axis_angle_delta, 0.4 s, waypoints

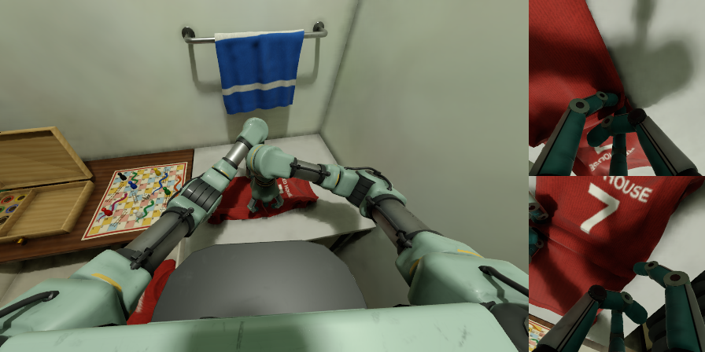R 436 -21 234, 10 2 -99, -99 -13 -10, 50, tips 0 28 100, 31 18 147, -31 18 147. L 587 2 199, 0 1 -100, 99 14 0, 15, tips 0 -28 101, 9 -2 144, -10 0 143. Base. Head -3 50. Camera 103 -5 784, 64 -3 -77, -5 -100 0

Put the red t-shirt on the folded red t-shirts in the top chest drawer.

right position: 0.9 0.2 -1.0; gripper: 5.1; thumb: 0.0 0.0 0.0; index: 0.0 0.0 0.1; middle: 0.0 0.0 0.0
left position: 0.0 0.0 0.0; rotation: -0.91 0.19 -0.38 0.6; gripper: 0.0; thumb: 0.0 0.0 0.0; index: -1.2 0.3 -0.6; middle: 1.1 0.1 -0.5
base: 0.0 0.0 0.0
